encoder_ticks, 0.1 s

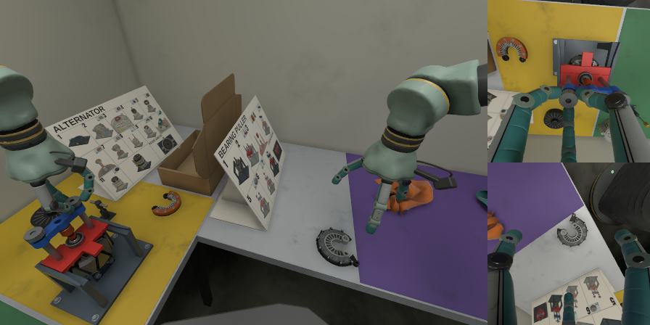R joints -24 134 16 119 -78 70 107, 392 -344 1028, 0 0 -100, 0 100 0, 142, tips 0 -82 147, 71 41 147, -71 41 147. L joints 121 53 -111 105 -107 109 -160, 463 305 1050, 0 0 -100, -99 -13 0, 23, tips 0 20 146, 19 -9 147, -16 -9 146. Torso joints 343. Base. Camera 110 -13 1390, 78 -12 -62, -15 -99 0
1771,3578,2225,3407,1160,2841,3271,142,0,-82,147,71,41,147,-71,41,147,3422,2657,787,3244,830,3289,233,23,0,20,146,19,-9,147,-16,-9,146,343,0,0,2048

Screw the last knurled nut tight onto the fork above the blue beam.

1771,3578,2225,3407,1161,2841,3271,142,0,-82,147,71,41,147,-71,41,147,3420,2657,789,3243,829,3291,265,27,0,22,146,21,-10,147,-18,-10,146,343,0,0,2048
